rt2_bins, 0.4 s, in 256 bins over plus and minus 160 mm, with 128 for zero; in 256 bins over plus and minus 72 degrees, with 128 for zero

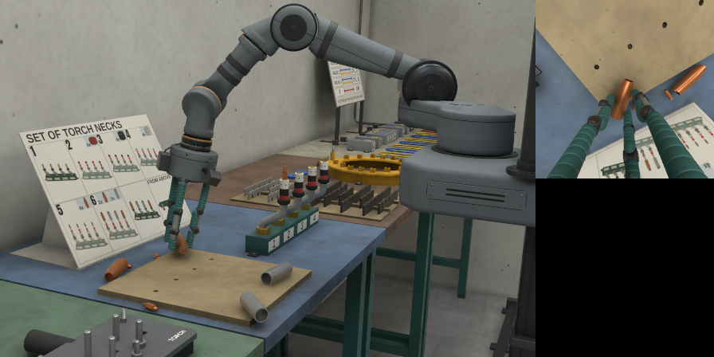R 637 91 33, 15 11 -98, -24 97 8, 39. Base. Camera -125 1324 475, 40 -89 -21, -91 -42 3

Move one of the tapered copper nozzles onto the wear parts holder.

0 104 140 121 128 128 128 195 128 128 128
